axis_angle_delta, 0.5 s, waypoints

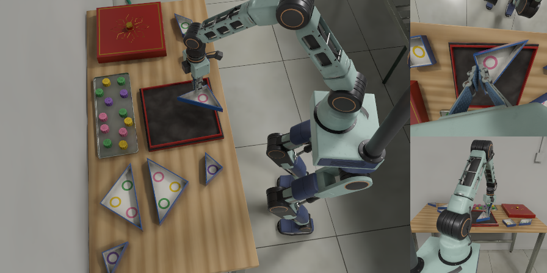R 528 -124 89, 0 1 -100, -53 85 1, 3. Base. Camera 422 797 1378, 4 -48 -88, -100 -7 -1

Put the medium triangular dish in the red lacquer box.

position: 1.9 -7.5 -0.8; rotation: -0.03 -0.01 -1.00 15.8; gripper: 0.0
